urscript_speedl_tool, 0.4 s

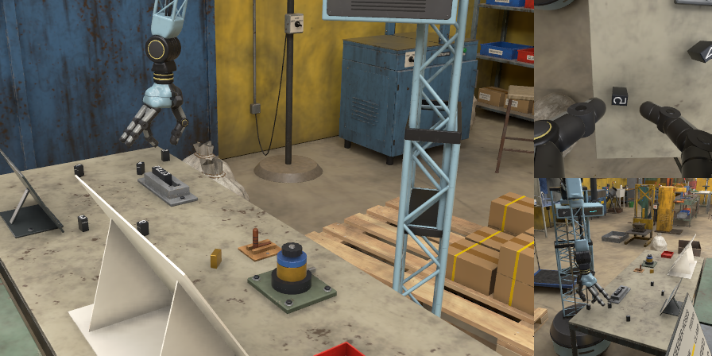R -316 579 1873, -4 100 -4, -84 -5 -54, 39, tips 0 -32 176, 30 125 157, 0 30 178, -30 119 162. Camera 651, 0 35 94, 100 0 0

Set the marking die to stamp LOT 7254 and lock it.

speedl(in_tool([-0.004, -0.001, 0.004, 0.00, 0.00, 0.00]), a=5)
rq_move(189)
set_thumb([0.000, 0.000, 0.000])
set_index([0.000, 0.000, 0.000])
set_middle([0.000, 0.000, 0.000])
set_ring([0.000, 0.006, -0.007])
